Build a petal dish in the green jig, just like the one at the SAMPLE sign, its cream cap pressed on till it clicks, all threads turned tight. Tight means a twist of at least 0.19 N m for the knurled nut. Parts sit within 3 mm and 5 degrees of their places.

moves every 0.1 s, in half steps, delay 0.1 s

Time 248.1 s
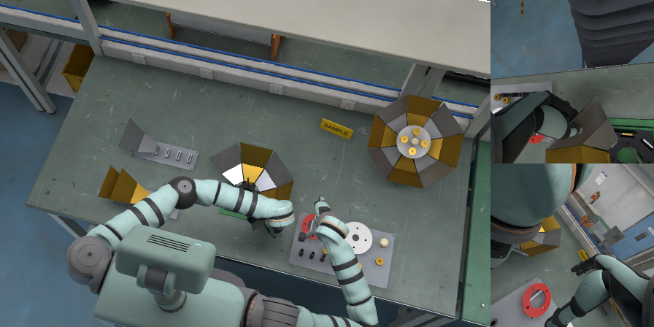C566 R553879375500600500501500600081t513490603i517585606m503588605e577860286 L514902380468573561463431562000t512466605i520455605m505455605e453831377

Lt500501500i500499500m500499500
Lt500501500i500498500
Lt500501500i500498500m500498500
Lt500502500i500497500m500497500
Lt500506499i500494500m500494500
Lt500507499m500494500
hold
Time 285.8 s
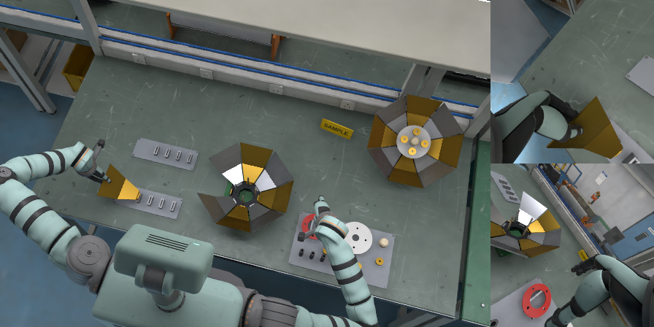C566 R552879375500600500501500600081t513490603i517585606m503588605e577860286 L381900415561578484575437480000t512468604i520457605m506456605e343801371

L540438501498502490500
L554424501
L562422501
L566426503e516474512
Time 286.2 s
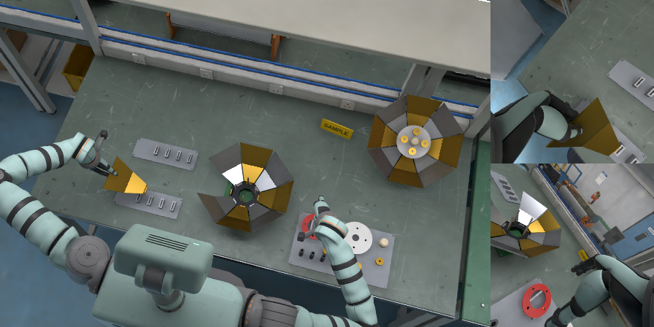C566 R552879375500600500501500600081t513490603i517585606m503588605e577860287 L391885415565574483571433480000t512468604i520457605m506456605e341797368

L574438503498500500500e526478526
L582454503e532486536
L592472505500500500500e545490547
L600484505e555496555
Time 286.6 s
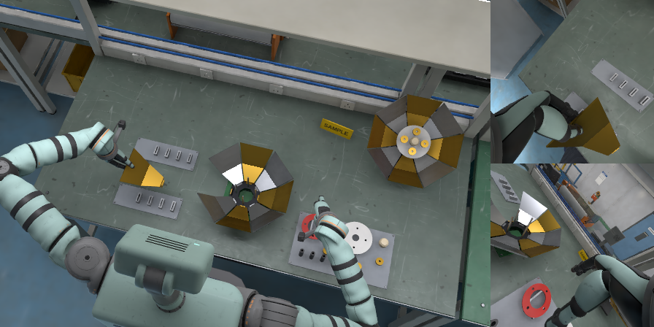C566 R552879375500600500501500600081t513490603i517585606m503588605e577860287 L408874416565574483572433481000t512468604i520457605m506456605e347792373

L602492505500500502500
L604494505
L606496505
L606496505502498500500
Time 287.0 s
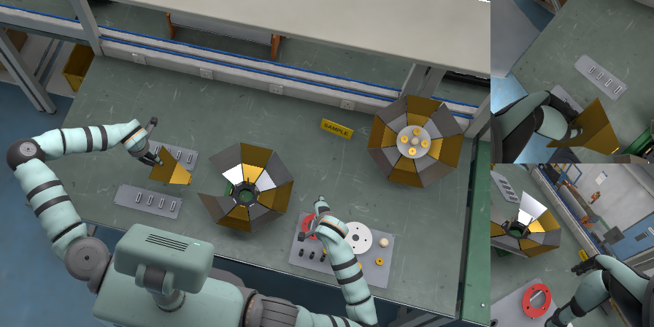C566 R552879375500600500501500600081t513490603i517585606m503588605e577860286 L431873418563575483573434481000t512468604i520457605m506456605e361792385

L602498505
L594504503
L578516501500500500500
L558530501
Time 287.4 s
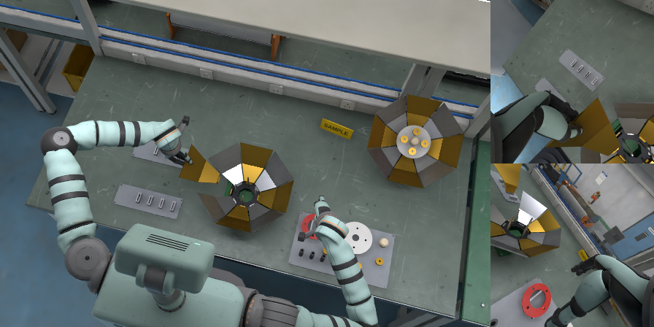C566 R552879375500600500501500600081t513490603i517585606m503588605e577860286 L454874419563576483574435481000t512468604i520457605m506456605e379794395

L534546500
L514560498
L504562498
L500556496
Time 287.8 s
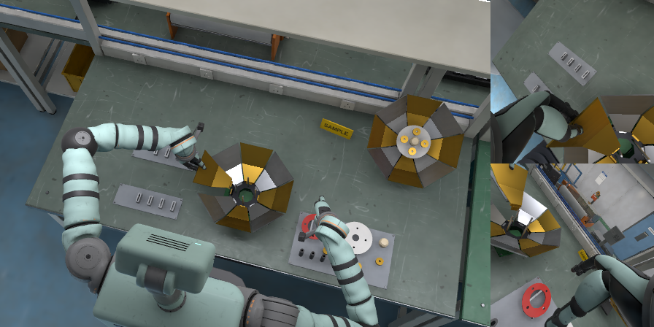C566 R553879375500600500501500600081t513490603i517585606m503588605e577860286 L461886419563576483574435481000t512468604i520457605m506456605e389802399

L500540496502500500500
L500524498
L498510498
L498500498
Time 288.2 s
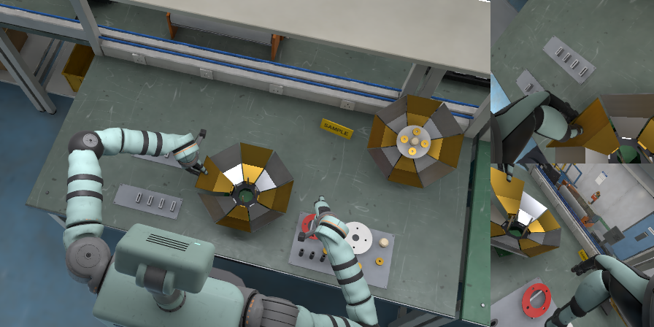C566 R552879375500600500501500600081t513490603i517585606m503588605e577860286 L462894419562576483574435481000t512468604i520457605m506456605e392808400

hold
Lt501489496m500502499
L498498498500498500500
L500504498496494502500
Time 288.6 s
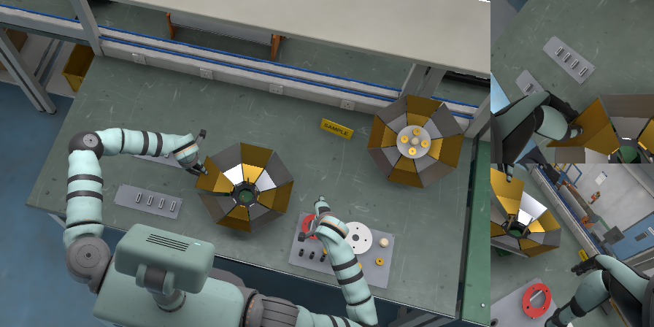C566 R552879375500600500501500600081t513490603i517585606m503588605e577860286 L462894419563576484574435481000t512468604i520457605m506455605e392808400

L500512498492490502500
L500510498494492502500
L500506500
L498504500
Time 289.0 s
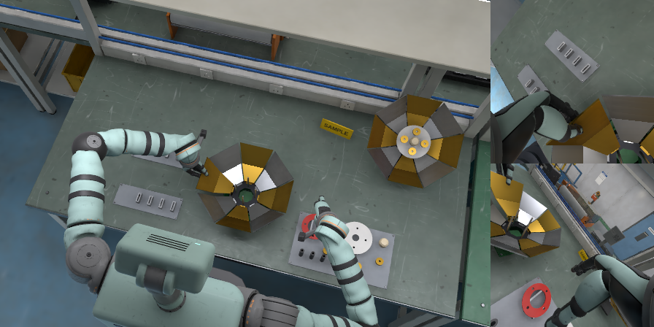C566 R553879375500600500501500600081t513490603i517585606m503588605e577860286 L462897419562577484576436488000t512467604i520457605m506455605e393810400

L496502498
L496502498
L494504500
L494504500
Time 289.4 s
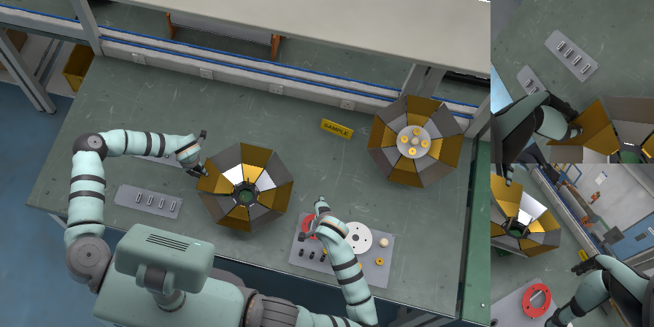C566 R552879375500600500501500600081t513490603i517585606m503588605e577860286 L462898419562577484576436487000t512467604i520457605m506455605e394811400

L496502498
L500502496
L504504496
hold
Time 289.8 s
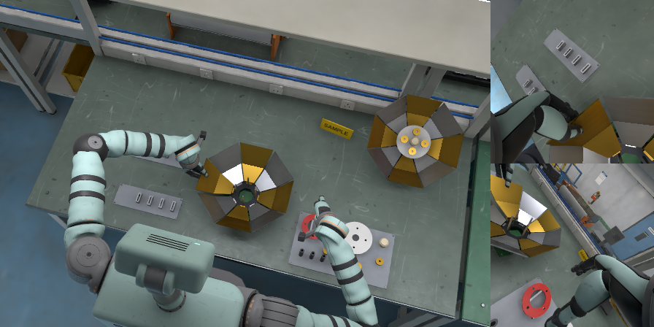C566 R552879375500600500501500600081t513490603i517585606m503588605e577860286 L462899419562577484576436488000t512467604i520457605m506455605e394812400

hold
L502492498496494506500t502490497m499505498
L504486498492490512500
L502492500494494510500
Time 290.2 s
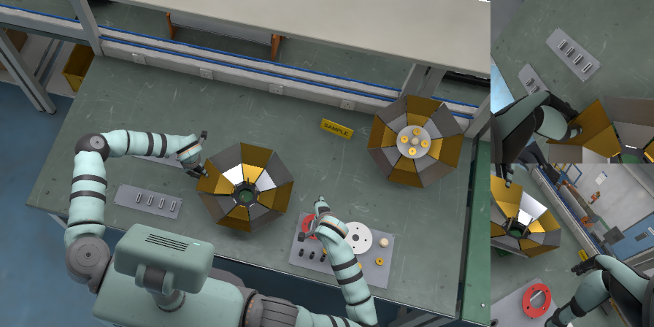C566 R552879375500600500501500600081t513490603i517585606m503588605e577860286 L462899419560578484578438491000t512467604i520457605m506454605e395812400

L498498500
L494500498
L492502496
L498502498
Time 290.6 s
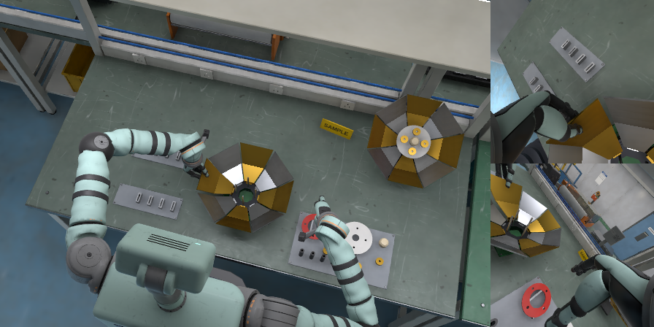C566 R553879375500600500501500600081t513490603i517585606m503588605e577860286 L462899419558580483580441494000t512467604i520457605m506454605e397812400

L502502500
L502500498
hold
hold
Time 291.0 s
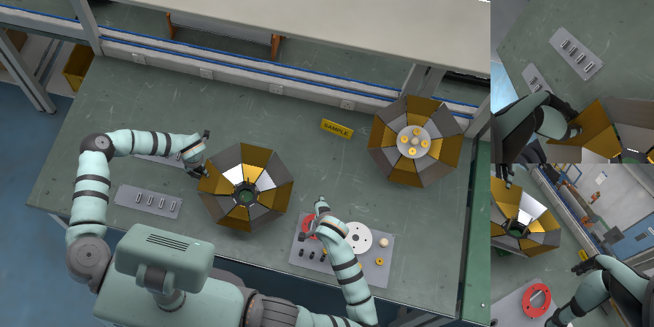C566 R553879375500600500501500600081t513490603i517585606m503588605e577860286 L463900419558580484580441494000t512467604i520457605m506454605e398812400

hold
L498502498
L498506500
L498508500500500502500
L498508498
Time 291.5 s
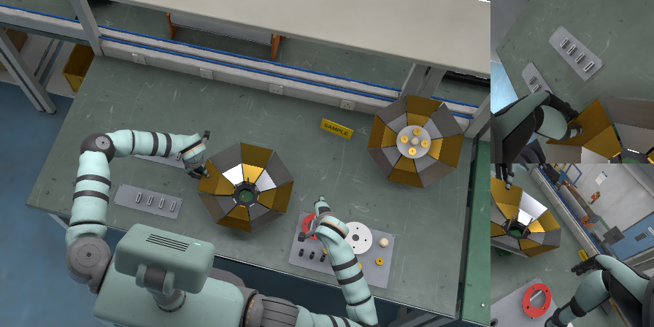C566 R552879375500600500501500600081t513490603i517585606m503588605e577860286 L463901419558580484580441494000t512467604i520457605m506454605e398813400

hold
hold
Lt503490497
hold
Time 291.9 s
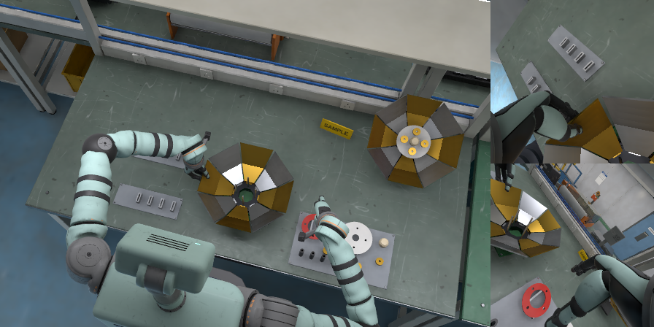C566 R553879375500600500501500600081t513490603i517585606m503588605e577860286 L463902419557580483581441494000t512467604i520457605m506454605e399814400

Lt502492498i499503499m499504499
Lt501497499i500501499m500501499
Lt500501500i500499500m500499500
Lt500501500i500499500
Lt500502500i500498500m500498500
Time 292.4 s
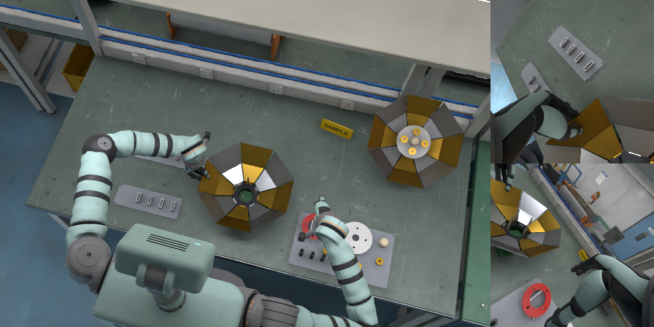C566 R553879375500600500501500600081t513490603i517585606m503588605e577860286 L463902419557580484581441494000t512468605i520456605m506454606e399814400

Lt500502500i500498500m500497500
Lt500506500i500493500m500494500
Li500492500m500494500
Lt501505500
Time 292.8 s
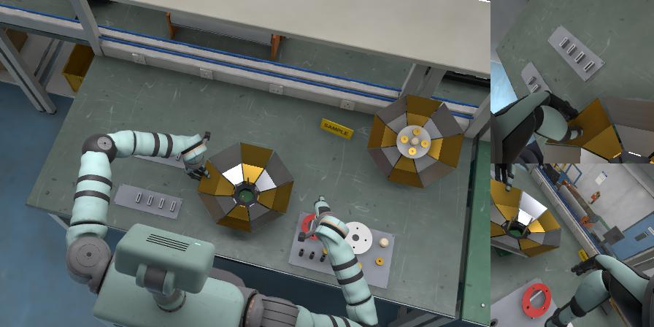C566 R552879375500600500501500600081t513490603i517585606m503588605e577860286 L463902419557580484581441494006t512470605i520453605m506450606e399814400

hold
hold
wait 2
L494492500
L488484500
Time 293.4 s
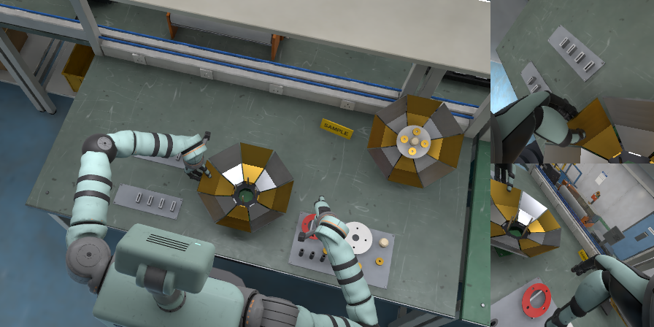C566 R552879375500600500501500600081t513490603i517585606m503588605e577860286 L463902419557580484581441494016t513475605i520446605m506446606e399814400

L482474502
L476466504
L480470504
L486480502
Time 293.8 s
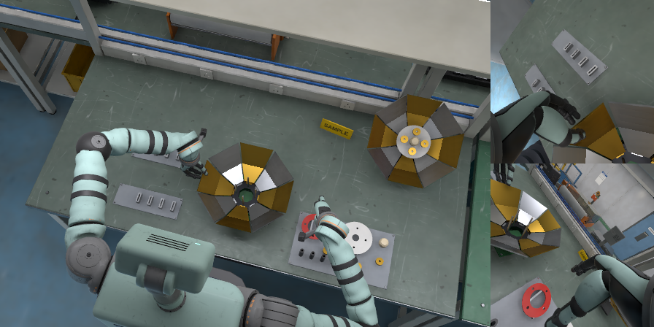C566 R553879375500600500501500600081t513490603i517585606m503588605e577860286 L459897420557580484581441493016t513475605i520446605m506446606e395810400

L492490500
hold
hold
R502508502500510500500t500506501i501500500m500496500 L494480500
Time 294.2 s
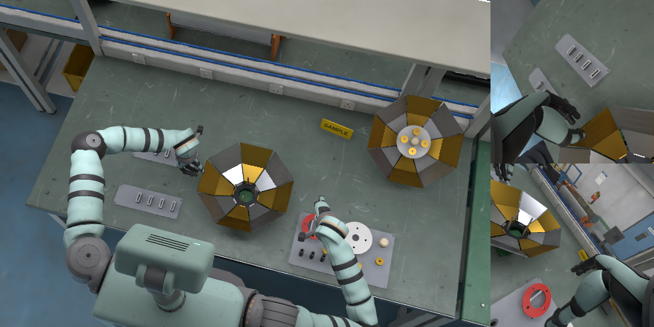C566 R552879375500600500501500600081t513490603i517585606m503588605e577860286 L458895420557580484581441494016t513475605i520446605m506446606e393808400

R506522508500524500500t500512501i500495500m500491500 L486464500
R514542516500544500500t500515501i500491500m500487501 L472452500
R520562522500562500500t500512500m500487500 L452444505
R524574526500572498500t500511500i500497498m500488500 L430454505e444460483
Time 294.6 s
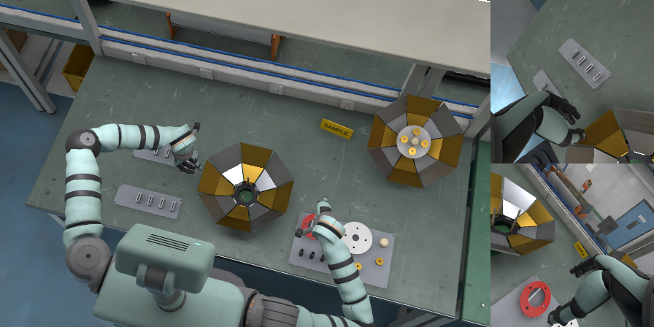C566 R555885377499600500520500598067t513501605i517579607m503580605e574864288 L454889421557580484581441493016t513475605i520446605m506446606e390804399

R524578528500576498500t500512500i500495499m500488500 L410472503
R522574528502574498500t500513500i500491499m500488500 L402478503498500500500
R520568524502568498500i500489500m500489500 L400478503
R516550518500552498500t500503500i500489500m500495500 L402480501
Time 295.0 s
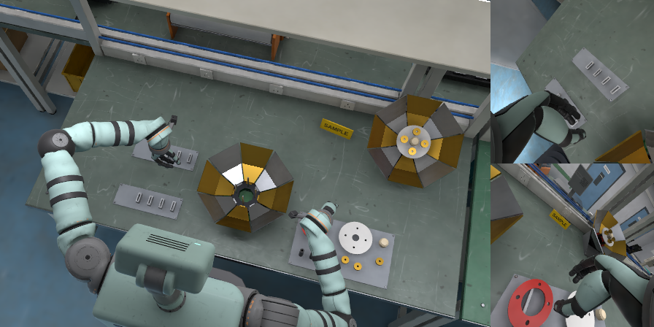C566 R561903383499600500569501572042t513514605i517571606m503566605e560876295 L436881422557580484581441494016t513475605i520446605m506446606e374797394

R510530510500532498500t500503500i500495500m500497500 L404480501
R506514504500516498500i500495500 L412480501
Rt500503499m500498499 L424482501
Rt501511497i500492498m500495498 L446486499
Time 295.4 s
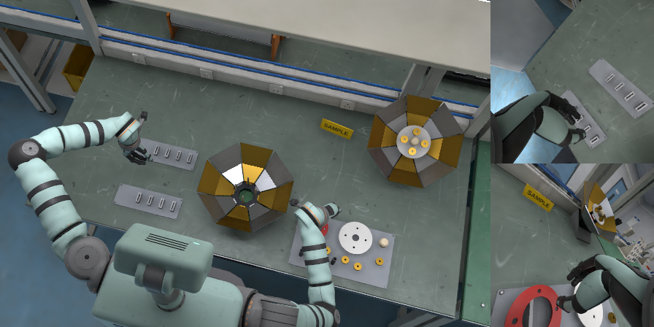C566 R563911386499600500586501551029t513519605i517562605m503559605e552881301 L415877423558580484580441494016t513475605i520446605m506446606e360793385

Rt500500499i500498500m500499500 L468492498
R500498498t500498501m500501501 L486496500
hold
L500496498
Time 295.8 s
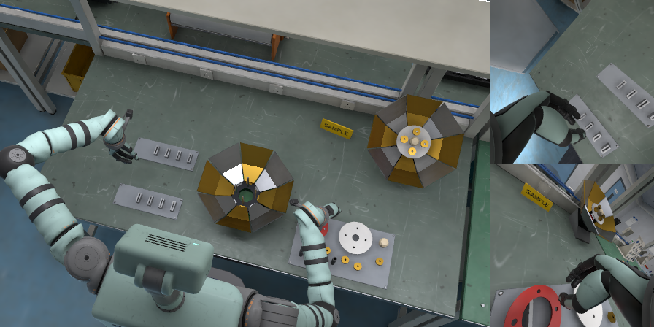C566 R563911386500600500586500550022t513523604i517557605m503557605e552881301 L406876423557580483581441494016t513475605i520446605m506446606e355792381

Rt500499500
R500498498
R500508498
R500520498502500500500
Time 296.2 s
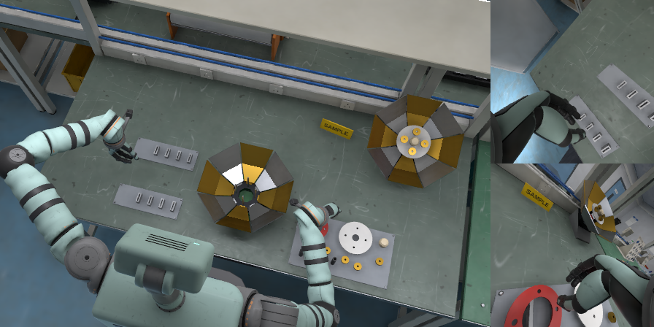C566 R563911387500600500586500550026t513520605i517558605m503559605e552881301 L406875423557580483581441494016t513475605i520446605m506446606e355792381

R500534498
R500542498
R500536498
R500524498
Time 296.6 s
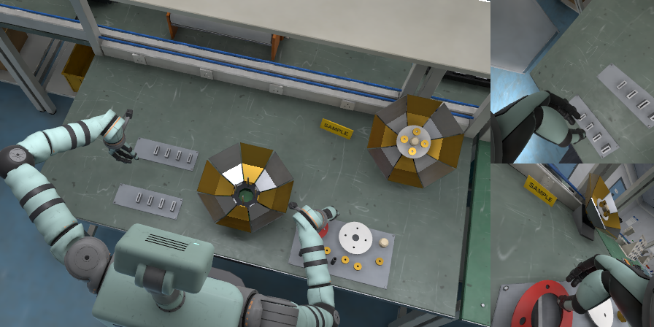C566 R563920386500600500586500550026t513520604i517558605m503559605e552881300 L406876423557580483581441494016t513475605i520446605m506446606e355792381

R500514498
R500508498
hold
hold
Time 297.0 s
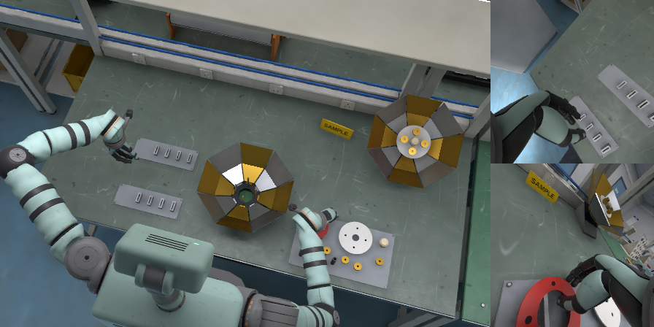C566 R563923387500600500586500550026t513520604i517558605m503559605e552881300 L406875423557580483581441494016t513475605i520446605m506446606e355792381

R500498498t500503500i500497500m500497500
R500498498500500498500t500505500i500494500m500495500
Rt500505500m500495500
Rt500504500i500494500m500495500
Rt500499500i500499500m500495500
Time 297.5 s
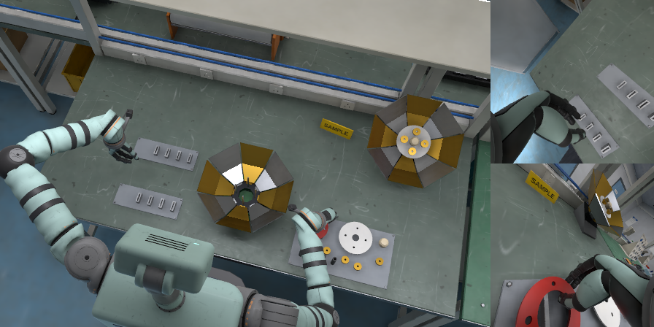C566 R563923387501600500586499550018t513524605i517554606m503554605e552881300 L406876423557580483581441494016t513475605i520446605m506446606e355792381

Rm500494500
Rt500502499i500497499m500499499
Rt501509498i500494498m500499499
Rt501514496i500491497m500499498
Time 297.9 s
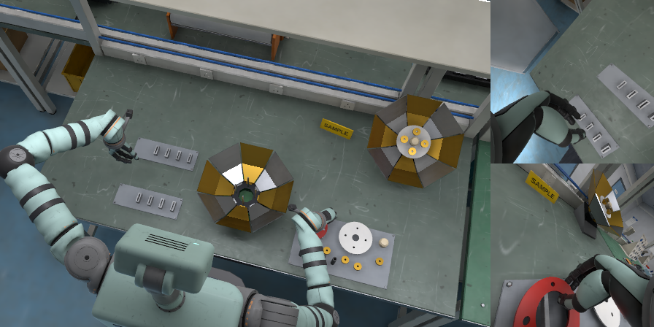C566 R563923387501600500586499550017t513522605i517552606m503551606e552881300 L406875423557580483581441494016t513475605i520446605m506446606e355792381

Rt501516496i500490497m500497499
Rm500496498
hold
hold
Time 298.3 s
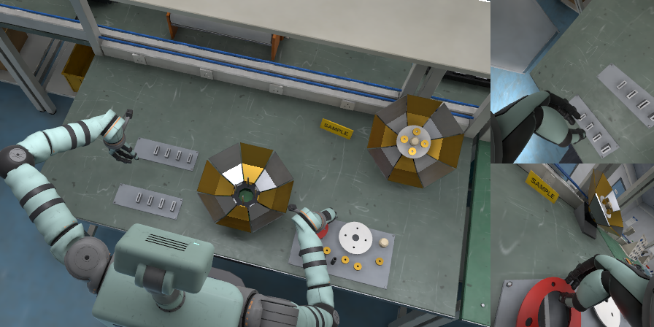C566 R563923387501600500586499550014t512525604i518552606m503551605e552881300 L406876423557580483581441494016t513475605i520446605m506446606e355792381

Rt502513496
hold
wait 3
R498488498
R496476500500498500500e506496504
